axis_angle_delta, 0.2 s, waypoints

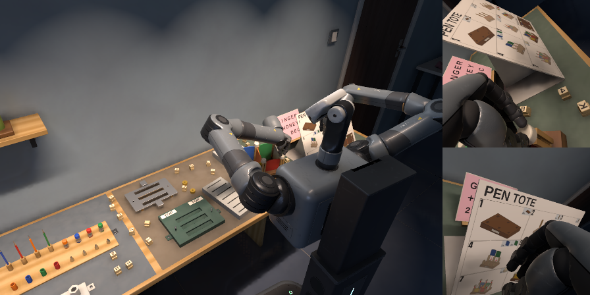R 419 -400 242, -1 0 -100, 82 -57 -1, 15, tips 17 31 124, 25 63 125, 6 62 125, -13 41 66. L 483 -218 131, 0 0 -100, -35 93 0, 6, tips 16 -34 123, 24 -57 125, 6 -57 125, -13 -40 67. Base. Camera -445 654 1012, 71 -41 -57, -48 -88 2

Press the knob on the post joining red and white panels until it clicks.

right position: 0.0 0.0 0.0; gripper: 1.5; thumb: 0.0 0.0 0.0; index: 0.0 0.0 0.0; middle: 0.0 0.0 0.0; ring: 0.0 0.0 0.0
left position: 0.0 0.1 -0.5; gripper: 0.0; thumb: 0.0 -0.4 0.0; index: -0.1 0.6 0.0; middle: 0.0 0.6 0.0; ring: 0.0 0.0 0.0
base: 0.0 0.0 0.0
